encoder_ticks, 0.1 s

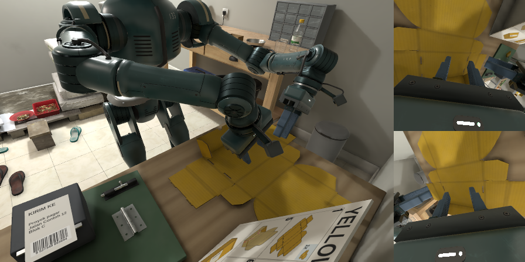R joints 91 18 -94 58 -63 69 35, 595 -27 949, 0 50 -87, -1 -87 -50, 46. L joints 68 20 -46 64 -102 92 34, 597 93 952, 4 -49 -87, 0 -87 49, 40. Torso joints 363. Base. Camera 797 -393 1286, -61 53 -59, 64 77 3
3083,2253,979,2706,1329,2834,2446,46,2825,2274,1523,2773,884,3096,2440,40,363,0,0,2048

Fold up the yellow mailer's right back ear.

3149,2203,892,2661,1288,2923,2471,60,2868,2266,1442,2842,773,3111,2520,44,363,0,0,2048
